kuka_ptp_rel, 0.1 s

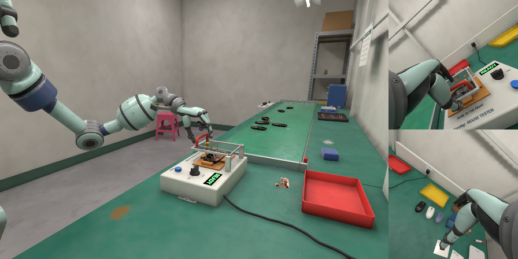R joints 125 12 -89 105 -92 92 -87, 449 63 398, 0 0 -100, 100 0 0, 96, tips 15 -12 123, 21 106 124, 4 106 125, -13 107 122. L joints -5 38 50 99 67 -69 -32, 442 622 135, 41 0 -91, -91 1 -41, 38, tips 15 -8 124, 15 -78 125, 7 -43 74, -10 -40 66. Torso joints 347. Camera 789 -52 349, -48 85 -24, 87 49 0

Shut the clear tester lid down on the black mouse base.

L: PTP_REL {A1 -0.30, A2 0.31, A3 0.71, A4 0.80, A5 0.23, A6 -0.75, A7 0.70}
L: GRIP(36.9)
L: SET_thumb({thumb_x 0.0, thumb_y -1.4, thumb_z 0.8})
